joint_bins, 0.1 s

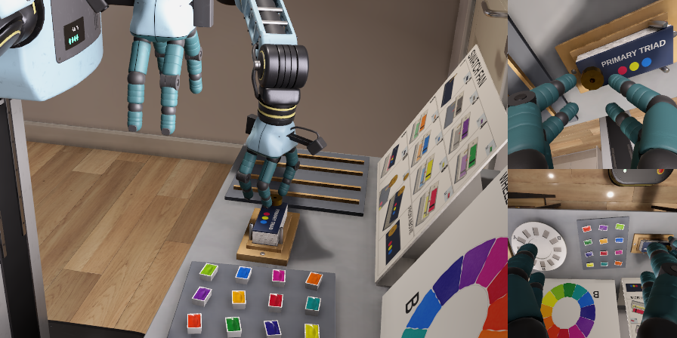R joints 136 79 -107 115 -69 112 129, 365 -348 320, 0 0 -100, 0 100 0, 112, tips 19 -66 131, 19 66 131, -19 66 131, -19 -66 131. L joints 92 -4 -109 68 -77 77 -45, 451 -68 65, -8 3 -100, -41 -91 0, 33, tips 19 24 131, 19 -24 131, -19 -24 131, -19 24 131. Torso joints 639. Base. Camera 579 -1092 611, -13 89 -44, 99 16 3

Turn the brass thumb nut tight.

130 128 126 128 128 128 128 255 128 128 128 128 128 128 128 128 128 128 128 128 130 128 126 129 132 123 172 74 128 128 128 128 128 128 128 128 128 128 128 128 128 128 128 128
